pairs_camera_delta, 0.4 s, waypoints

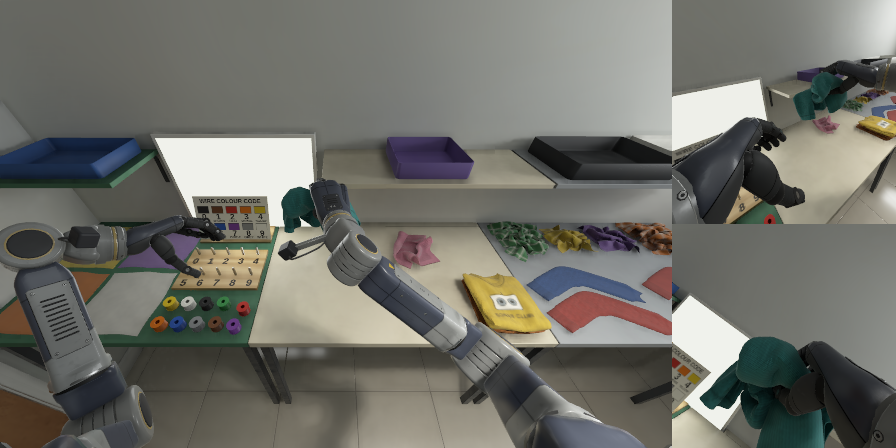R -46 -51 591, -20 2 98, -16 -99 -2, 9, tips 18 41 122, 20 65 126, 4 65 125, -13 59 122, -28 60 109. L -275 61 520, 61 57 55, -27 80 -54, 75, tips 15 -1 125, 21 -91 126, 4 -91 125, -12 -91 122, -27 -91 108. Base. Head 0 40. Camera 1542, 0 -77 -64

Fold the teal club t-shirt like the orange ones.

R: position x=+0 y=+0 z=+0 rotation rx=+0.2 ry=-0.1 rz=+0.1 grip=-9 thumb thumb_x=+2 thumb_y=+29 thumb_z=-15 index index_x=+0 index_y=-23 index_z=-9 middle middle_x=+1 middle_y=-11 middle_z=-5 ring ring_x=+0 ring_y=-2 ring_z=-1 little little_x=+0 little_y=+1 little_z=+0 | L: position x=+16 y=-16 z=+24 rotation rx=-6.8 ry=+7.8 rz=-9.0 grip=-10 thumb thumb_x=+0 thumb_y=-4 thumb_z=+0 index index_x=+0 index_y=+6 index_z=+0 middle middle_x=+0 middle_y=+5 middle_z=+0 ring ring_x=+0 ring_y=+4 ring_z=+0 little little_x=-1 little_y=+3 little_z=+1 | base forward=+0 left=+0 turn_left=+0.0
